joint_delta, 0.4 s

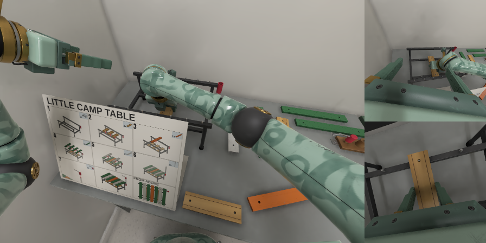R joints 73 -8 -68 57 68 -108 -72, 602 40 87, 37 -10 -93, -28 -96 -1, 49. L joints 53 26 -2 128 105 -134 -123, 517 209 358, 69 -45 -57, -55 -83 -1, 110. Torso joints 292. Base. Camera 157 -3 542, 63 -3 -78, -4 -100 0

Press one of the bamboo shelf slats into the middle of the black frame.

R496499501491504506494490 L504500499497501500500500 T499
